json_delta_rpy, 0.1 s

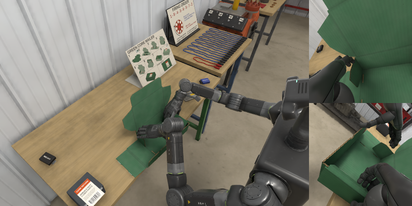R 559 -102 844, 1 -1 -100, 6 100 -1, 39, tips 15 21 125, 21 75 125, 4 75 126, -12 71 122, -28 71 109. L 551 90 888, 3 -16 -99, -95 -32 2, 96, tips 15 36 106, 21 -130 107, 4 -131 108, -13 -130 104, -30 -123 86. Base. Camera 152 605 1796, 43 -56 -71, -79 -61 0

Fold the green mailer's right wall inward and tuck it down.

{"right": {"grip": 0.39}, "left": {"position": {"x": -0.5, "y": 0.1, "z": -2.8}, "rotation": {"roll": 0.1, "pitch": -0.2, "yaw": 0.1}}}
